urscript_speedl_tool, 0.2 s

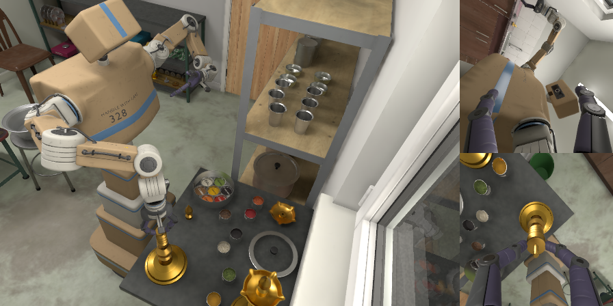R -162 868 500, 0 100 0, -95 0 -31, 25, tips 0 -22 145, 0 20 146. L -163 712 1123, -51 -21 -84, 53 -84 -10, 126, tips 0 75 146, 0 -74 147. Base. Camera 1119, 5 70 71, 100 -7 0

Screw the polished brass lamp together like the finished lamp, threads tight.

speedl(in_tool([0.000, -0.003, -0.004, -0.01, -0.01, 2.09]), a=5) # right
rq_move(234) # right
set_thumb([0.000, 0.000, 0.000]) # right
set_index([0.000, 0.000, 0.000]) # right
speedl(in_tool([-0.001, 0.000, -0.002, 0.00, 0.00, 0.00]), a=5) # left
rq_move(0) # left
set_thumb([0.000, 0.000, 0.000]) # left
set_index([0.000, 0.000, 0.000]) # left
set_base([0.000, 0.000, 0.00])
